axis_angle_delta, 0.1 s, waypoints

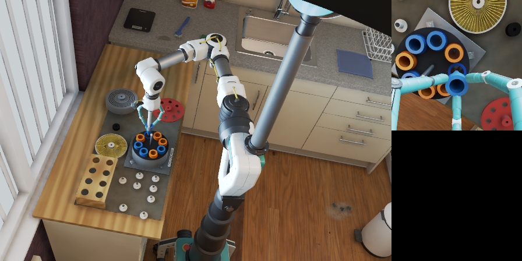R 338 -364 164, 0 -1 -100, -7 -100 1, 32, tips 0 -22 199, 19 11 199, -20 11 199. Base. Camera 387 828 1610, -14 -62 -77, -99 5 14

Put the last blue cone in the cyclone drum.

position: 0.2 0.0 -4.2; rotation: 0.93 -0.28 0.24 0.1; gripper: 1.7; thumb: 0.0 1.1 -0.3; index: -1.6 -1.0 -0.6; middle: 1.7 -0.9 -0.6
base: 0.0 0.0 0.0
